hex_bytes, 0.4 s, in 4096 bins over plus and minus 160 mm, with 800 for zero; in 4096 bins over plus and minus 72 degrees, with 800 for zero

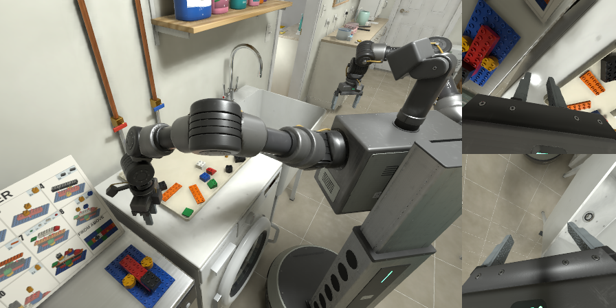R 608 591 1139, 0 100 0, -99 0 -15, 110. L -231 652 474, 0 100 0, 4 0 100, 33. Base. Camera 733, 2 63 77, 100 -3 0

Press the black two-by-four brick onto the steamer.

8008008008008008000008EED3F8858088035DCB43800800800
